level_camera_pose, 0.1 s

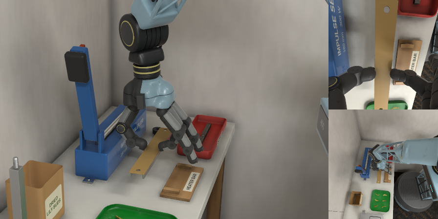R -8 539 1097, 10 99 -2, 96 -10 -26, 26, tips 0 -26 158, 30 100 174, 0 23 160, -30 100 174. Base. Camera 1428, 1 37 93, 100 -3 0
R498635524510599498596490474026t500500500i500500500m500500500r500500500 B500500500

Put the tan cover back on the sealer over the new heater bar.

R496627535510599498596490474011t500508496i500497501m500487494r500497501
